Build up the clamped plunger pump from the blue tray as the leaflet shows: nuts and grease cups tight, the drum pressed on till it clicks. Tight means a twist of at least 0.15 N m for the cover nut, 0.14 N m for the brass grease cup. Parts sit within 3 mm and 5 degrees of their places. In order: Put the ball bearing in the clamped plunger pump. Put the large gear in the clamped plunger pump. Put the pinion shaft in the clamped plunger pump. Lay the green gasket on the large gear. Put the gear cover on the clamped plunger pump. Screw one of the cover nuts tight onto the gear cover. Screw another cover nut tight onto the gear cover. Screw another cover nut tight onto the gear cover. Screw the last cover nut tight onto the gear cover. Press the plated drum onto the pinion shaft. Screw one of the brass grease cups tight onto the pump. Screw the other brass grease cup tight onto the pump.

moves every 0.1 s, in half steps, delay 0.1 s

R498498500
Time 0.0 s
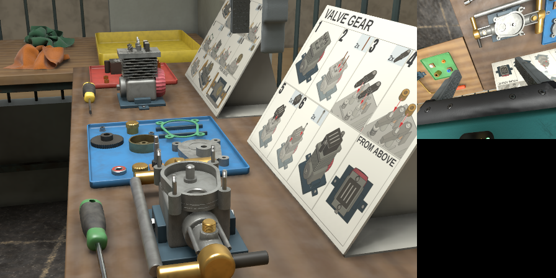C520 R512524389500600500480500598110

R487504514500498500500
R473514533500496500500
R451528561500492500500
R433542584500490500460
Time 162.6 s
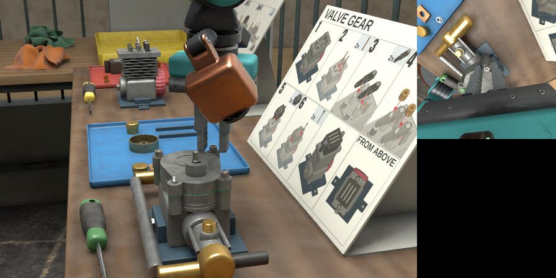C520 R501568423500600500597500478017

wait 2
R497474505500484500500
R492454512500464500504
R487454523500428500500
R479474532500400500500
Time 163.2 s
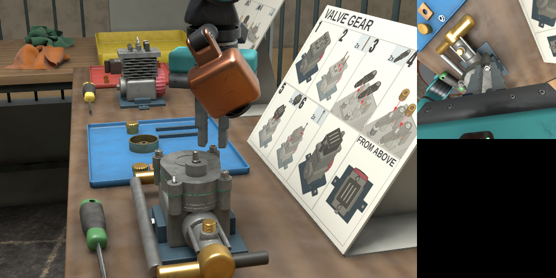C520 R501565424500600500599500484022

R478496537500378500500
R476508540502368500500
R476514541502366501500
R475514541502364501500
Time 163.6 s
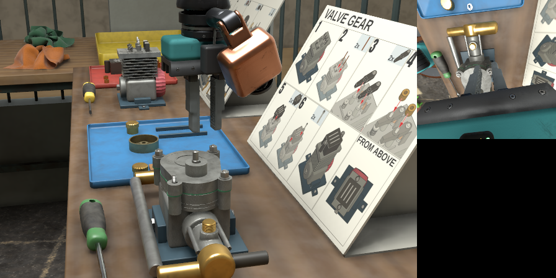C520 R498562430500600499590501544022

R475514543501364498500
R476514543501364499500
R476514542502366499500
R476516540500366500500
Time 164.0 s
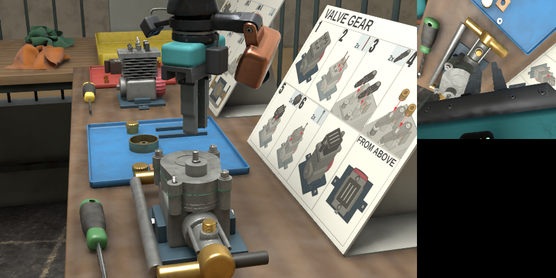C520 R494565437500600500534500594022

R476514542500366500500
R474514541502366500500
R476514542502366500500
R475514541502366501500
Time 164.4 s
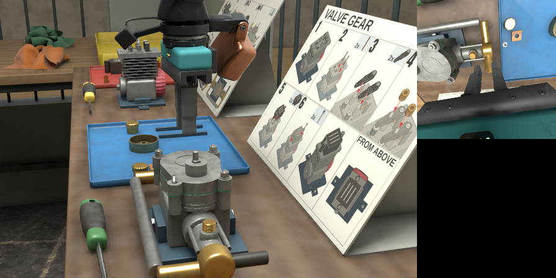C520 R491568444500600499459501591022

R476514542502364501500
R474516542501364501500
R477522541500366500500
R477530540500372500500
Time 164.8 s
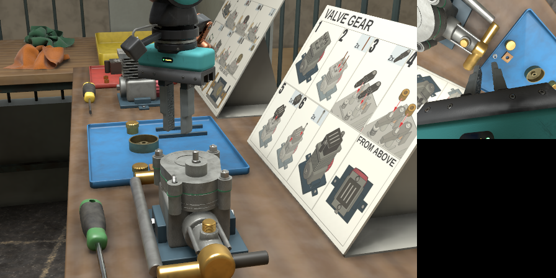C520 R487571451500600500407500538022

R482544530500400500500
R486554520500432502500
R493544509500466502500
hold
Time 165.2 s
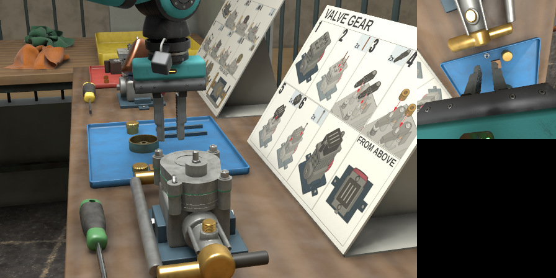C520 R484577456500600500403500477022

hold
hold
R498498499
hold
R498508499
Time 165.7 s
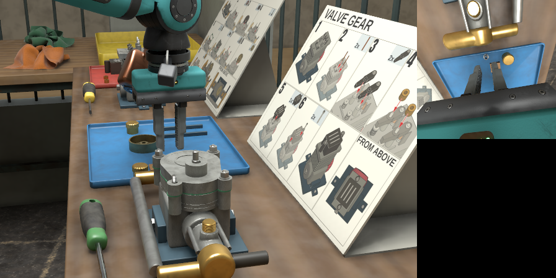C520 R484580457500600499404499471022

R499526498
R499542498501502498500
R499550498
R498546499
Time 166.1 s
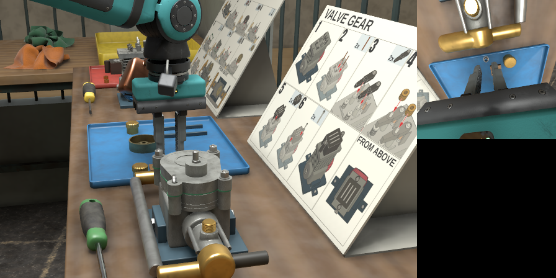C520 R484585457500600499404500472022

R496538499
R498526499
hold
hold
